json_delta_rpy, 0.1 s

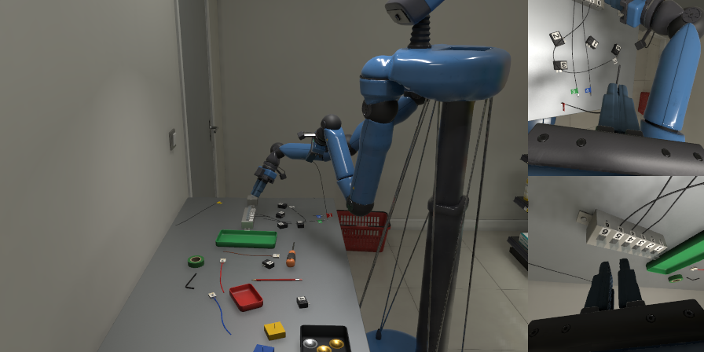R 700 37 112, 21 55 -81, -93 36 0, 13. L 438 14 311, 56 -31 -77, 33 -77 55, 1. Base. Camera -426 1662 853, 52 -79 -32, -84 -55 -2

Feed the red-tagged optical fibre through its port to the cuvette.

{"left": {"position": {"x": -3.0, "y": 7.9, "z": -15.6}, "rotation": {"roll": 1.3, "pitch": 1.4, "yaw": 0.2}, "grip": 0.00}}
